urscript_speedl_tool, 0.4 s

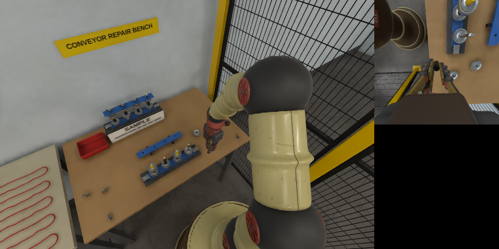R 123 803 473, 0 100 0, -55 0 84, 15. Base. Camera 938, 0 79 62, 100 0 0

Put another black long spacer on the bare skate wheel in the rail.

speedl(in_tool([0.082, 0.088, -0.125, 0.00, 0.00, 0.00]), a=5)
rq_move(239)
set_base([0.000, 0.000, 0.000])
